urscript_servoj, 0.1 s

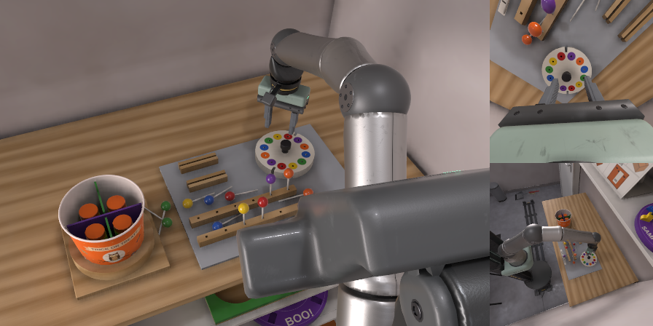R joints 25 43 18 77 -13 62 39, 637 -155 133, 0 0 -100, 71 71 0, 50. Torso joints 528. Camera -118 286 944, 61 -28 -74, -39 -92 3
servoj([0.4415, 0.7532, 0.3067, 1.3360, -0.2329, 1.0875, 0.6827])
rq_move(139)
set_torso([0.528])

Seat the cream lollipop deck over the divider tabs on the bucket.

servoj([0.4600, 0.7993, 0.2917, 1.3167, -0.2403, 1.0567, 0.6540])
